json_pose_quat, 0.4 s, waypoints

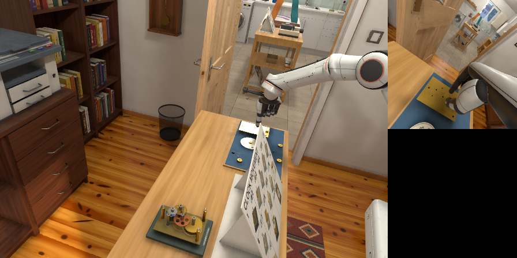R 642 -515 877, 0 -1 -100, 18 -98 1, 4, tips 21 48 177, 22 85 178, 9 61 105, -14 57 94, -31 56 85. Base. Camera 445 685 1537, 35 -77 -54, -87 -47 10
{"arm": {"position": [0.642, -0.515, 0.877], "rotation": [0.004, 0.996, 0.088, -0.002], "gripper": 0.004, "thumb": [0.021, 0.048, 0.177], "index": [0.022, 0.085, 0.178], "middle": [0.009, 0.061, 0.105], "ring": [-0.014, 0.057, 0.094], "little": [-0.031, 0.056, 0.085]}, "base": [0.000, 0.000, 0.000]}

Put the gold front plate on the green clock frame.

{"arm": {"gripper": 0.091, "thumb": [0.021, -0.008, 0.177], "index": [0.028, 0.134, 0.181], "middle": [0.008, 0.121, 0.175], "ring": [-0.014, 0.057, 0.093], "little": [-0.030, 0.056, 0.085]}}
